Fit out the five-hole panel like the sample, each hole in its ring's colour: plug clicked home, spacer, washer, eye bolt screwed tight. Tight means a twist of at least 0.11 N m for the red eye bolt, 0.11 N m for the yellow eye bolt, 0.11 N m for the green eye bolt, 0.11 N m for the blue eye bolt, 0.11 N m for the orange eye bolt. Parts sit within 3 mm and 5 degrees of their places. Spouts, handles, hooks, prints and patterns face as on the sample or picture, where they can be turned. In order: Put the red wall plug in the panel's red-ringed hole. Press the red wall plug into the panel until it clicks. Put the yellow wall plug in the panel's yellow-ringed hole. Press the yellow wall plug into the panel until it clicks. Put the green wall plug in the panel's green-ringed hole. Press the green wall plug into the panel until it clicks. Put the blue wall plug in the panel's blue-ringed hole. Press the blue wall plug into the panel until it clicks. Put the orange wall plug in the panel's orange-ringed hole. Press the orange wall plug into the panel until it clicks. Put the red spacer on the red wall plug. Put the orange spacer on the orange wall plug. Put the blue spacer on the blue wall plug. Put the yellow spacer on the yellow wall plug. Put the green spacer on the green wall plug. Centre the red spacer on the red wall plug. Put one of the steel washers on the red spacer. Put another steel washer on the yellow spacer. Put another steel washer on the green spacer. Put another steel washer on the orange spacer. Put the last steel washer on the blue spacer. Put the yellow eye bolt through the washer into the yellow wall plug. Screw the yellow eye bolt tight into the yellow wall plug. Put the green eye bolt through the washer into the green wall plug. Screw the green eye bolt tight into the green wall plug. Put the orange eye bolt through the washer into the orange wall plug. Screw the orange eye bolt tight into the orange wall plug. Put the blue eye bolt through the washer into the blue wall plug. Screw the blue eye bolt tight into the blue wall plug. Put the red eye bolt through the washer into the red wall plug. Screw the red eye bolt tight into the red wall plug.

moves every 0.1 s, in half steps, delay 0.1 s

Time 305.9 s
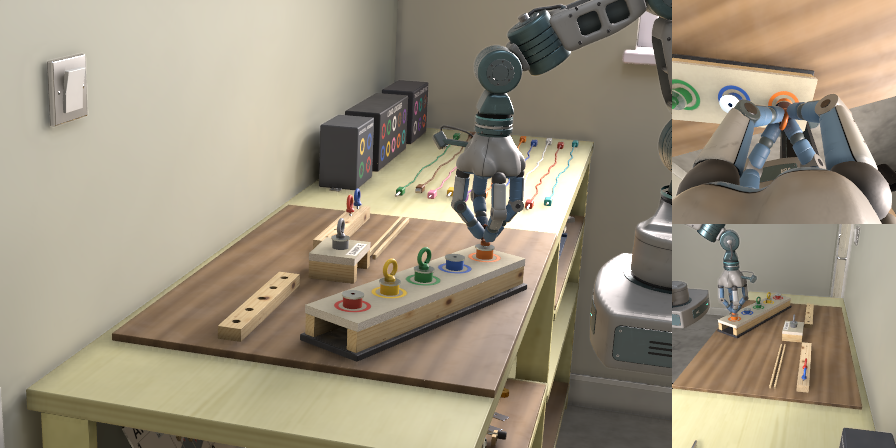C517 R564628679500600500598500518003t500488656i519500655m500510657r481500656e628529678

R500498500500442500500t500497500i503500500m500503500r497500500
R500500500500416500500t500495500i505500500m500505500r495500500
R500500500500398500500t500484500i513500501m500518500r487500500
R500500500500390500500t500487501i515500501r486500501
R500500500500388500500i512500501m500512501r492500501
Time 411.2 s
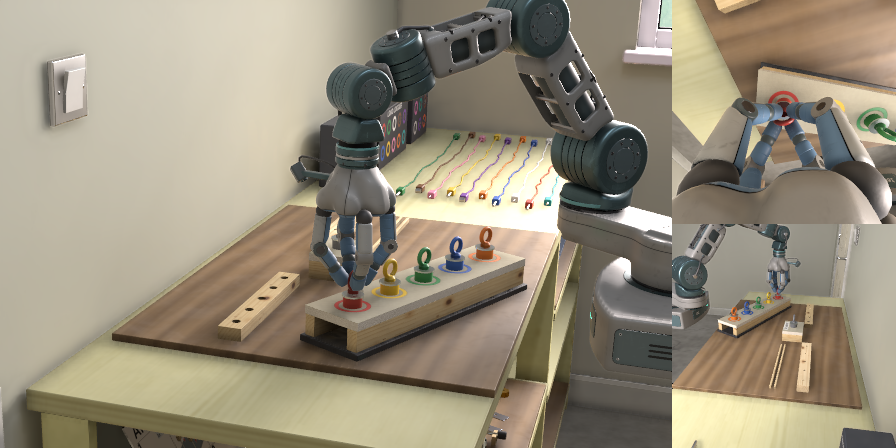C517 R509628618500600500599500512010t500485658i518500658m500514659r481500658e569542652

R500502500500608500500t500504497i489500494m500491494r514500494
R500500500500612500500t500506495i484500492m500487492r518500492
R498500501500612500500t500506496i485500493m500488493r516500492
R498500501500612500500m500489494r515500493e501502502
R499500503500612500500i487500494r514500493
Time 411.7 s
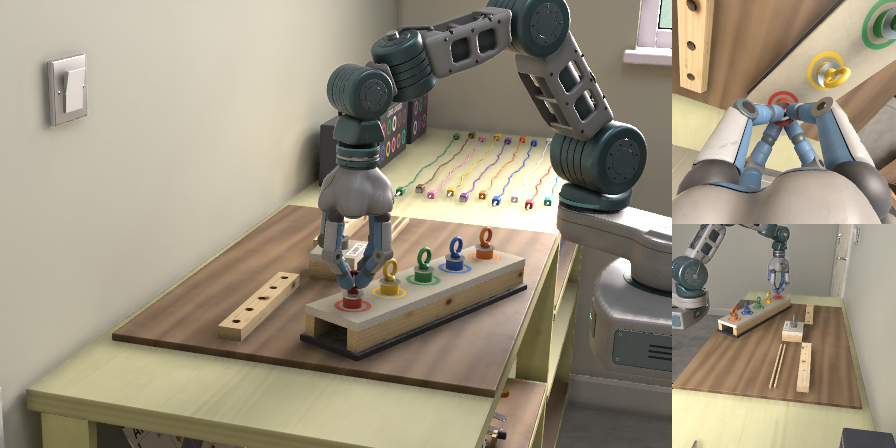C517 R509628618500600500563500423007t500486656i517500657m500512657r484500658e569541652

R499498503500612500500
R499500503502612499500
R499500503500612500500
R499500503500612500500e501500502
R501500502500612500500
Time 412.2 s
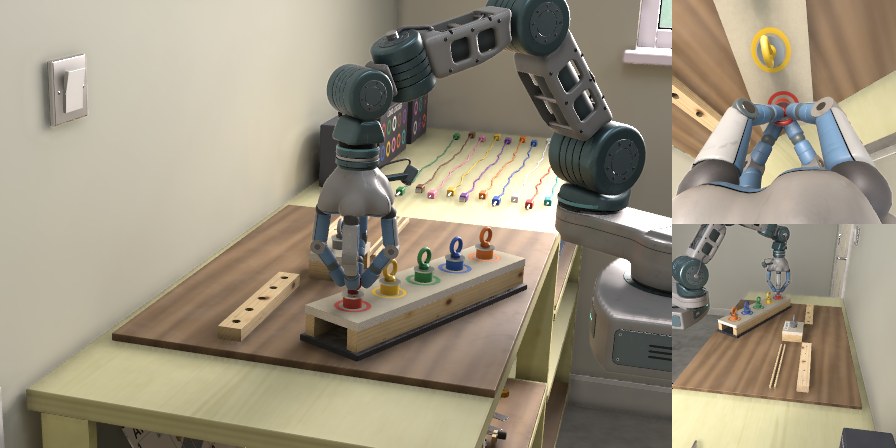C517 R509628618500600500465500406007t500486656i517500657m500512657r484500658e569541651

R502500504502612499500
R502500504502612499500
R502500504500612500500
R502498504500612500500e502506504
R501500502499612498500
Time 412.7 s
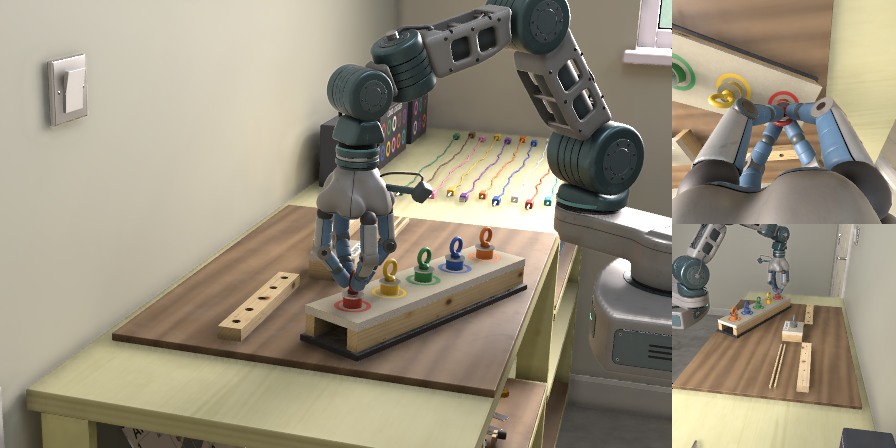C517 R508628618500600500401500483007t500486656i517500657m500512657r484500658e569541651

R503500503500612500500
R503500501500612500500
R503500501500612500500
R503500501499610498500
R503498501499610498500
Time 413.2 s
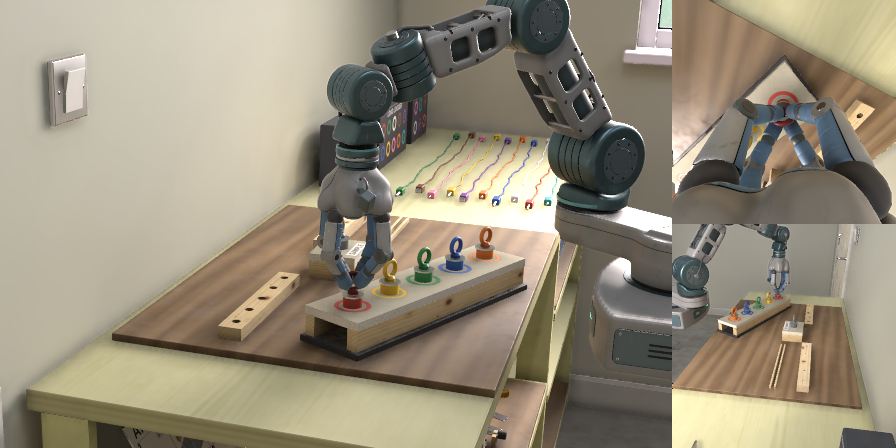C517 R508629618500600500436500576007t500486656i517500657m500512657r484500658e569540651

R503498501500612500500
R502500499500612500500
R502500499500612500500e500502500
R502498499500606500500
R500498500500580500500
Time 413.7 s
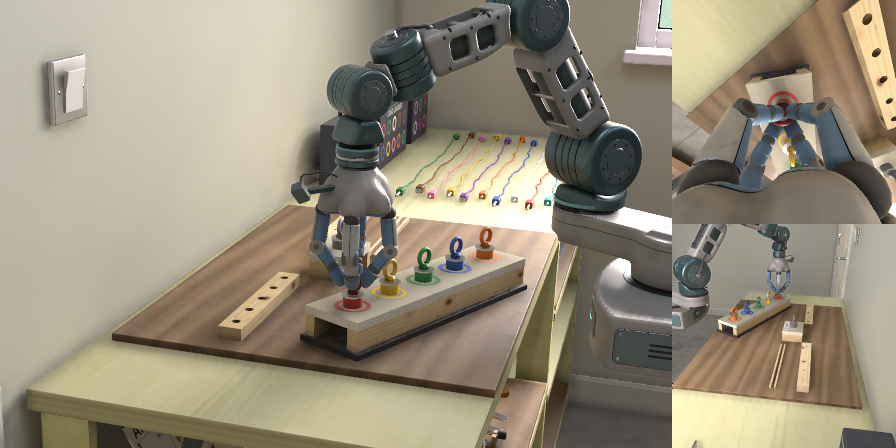C517 R509629619500600500533500594007t500486656i517500657m500512657r484500658e569539651

R500500500500550500500
R500498500500524500500
R500498500500508500500t500504498i488500494m501491495r512500494
Rt500503499i490500496m501493497r510500496
hold
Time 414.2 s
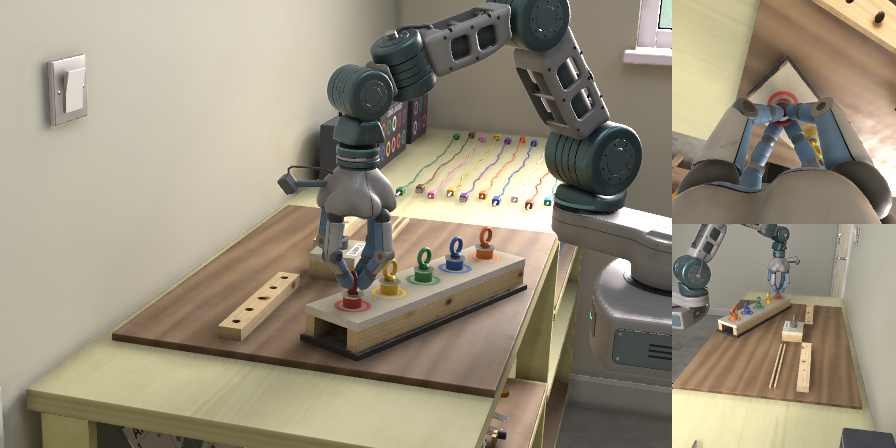C517 R509629619500600500562500579007t500486656i517500657m500512657r484500658e569539651

Rt500503499i492500497m501495498r507500497
R499500498500498500500t500501499i497500499m500498499r503500499
R499500498500492500500t500499500i501500500m500501500r499500500
R500500500500474500500t500497499i503500499m500503499r497500499
R500500500500452500500t500495499i505500499m500505499r495500499
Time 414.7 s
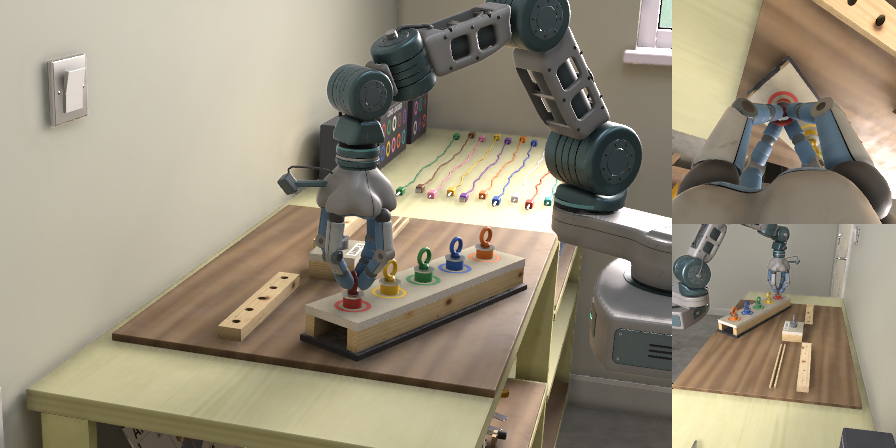C517 R509628618500600500554500584012t500484657i518500658m500515658r483500658e568539651

R500500500500424500500t500487500i513500499m500515499r487500499
R500500500500400500500t500486500i509500500m500516499r489500499
R500498500500390500500t500488501i506500500m500513500r493500500
R500498500500388500500t500497500m500504500e502508504
R500500500500388500500t500502501m500499501
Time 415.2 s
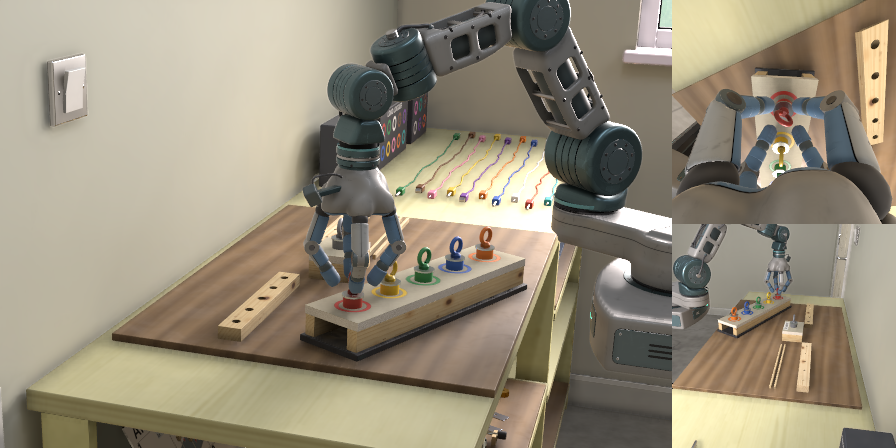C517 R509628618500600500469500595043t500469657i528500657m500531657r472500657e569540651

R501500502499392498500t500505500i495500500m500496500r505500500
R500498500499412498500t500511500i489500500m500489500r512500500
R500500500500438500500t500512500i489500500m500488500
R500500500500466500500t500501499i498500499m500498499r502500499
Rt500506498i491500496m500491496r509500496
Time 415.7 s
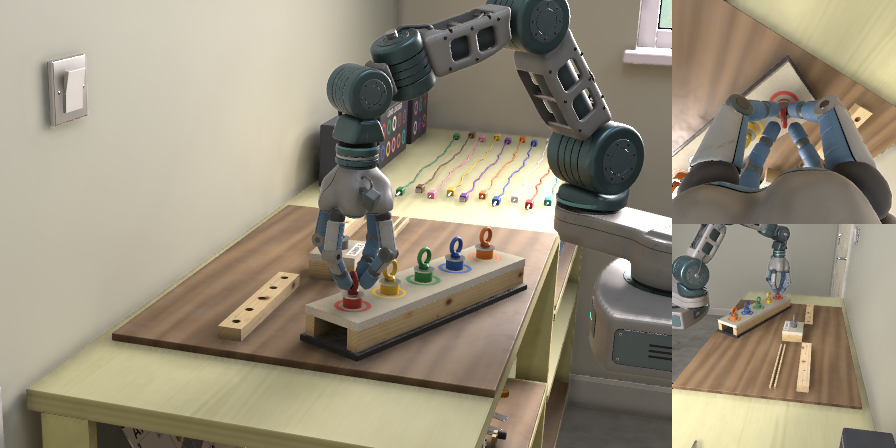C517 R509628618500600500415500553021t500481657i519500657m500520657r481500657e569540651

R500500500t500501499i498500499m500498499r503500499
Rt500508498i490500497m500490497r510500497
Rt500509496i487500494m500487494r513500494
R500500500500506500500t500511495i483500491m500483491r517500491
R500500500500530500500t500510495
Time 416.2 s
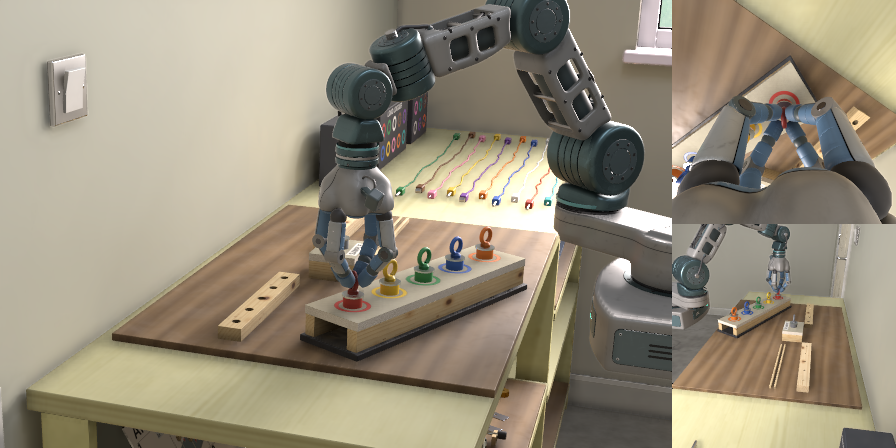C517 R509628618500600500416500554013t500484655i514500655m500516655r486500655e569540651

R500500500500560500500
R500500500500588500500t500510495i484500491m500483491r516500491
R500498500500602500500i483500490m500482490r517500490
R500498500500594500500e503500503
R500500500501580502500
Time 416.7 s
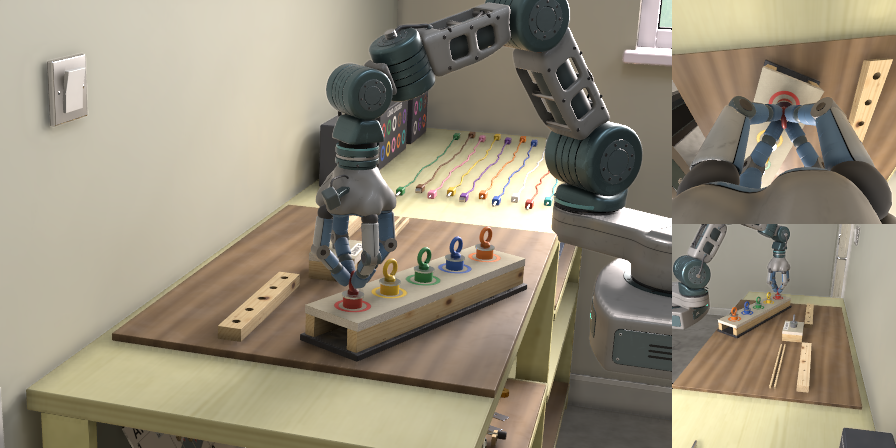C517 R509628618500600500475500597012t500484655i513500655m500515655r487500655e568540651

R500500500501566502500
R500500500500556500500
R500500500500544500500
R500500500500532500500
R498500501500518500500t500512494i485500491r515500491
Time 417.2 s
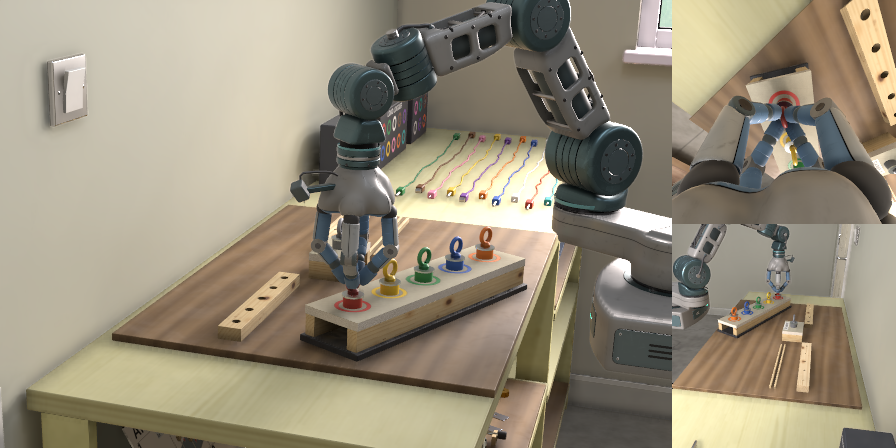C517 R509628618500600500522500598014t500483656i513500655m500516656r489500654e569539651

Rr513500492
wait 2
Rt500506497i492500496m500490495r506500496
Rt500499500i499500500m500499500r501500500
Rt500498500i502500500m500502500r498500500
Rt500496500i504500500m500504500r496500500
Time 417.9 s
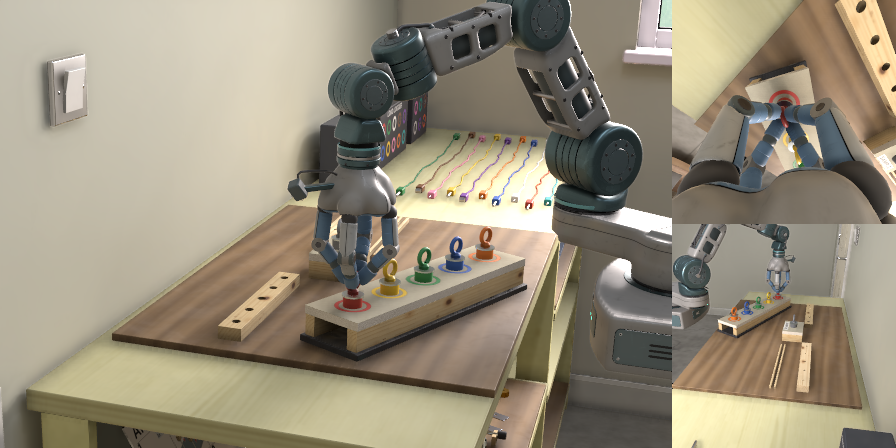C517 R509628618500600500524500597018t500481656i514500656m500518656r488500655e569539651

Rt500492500i511500500m500508500r488500500
Rt500490501i513500501m500510501r484500502
R500500500t500490501i510500502m500507501r487500502
Rt500497501r493500502
R502494499i502500501
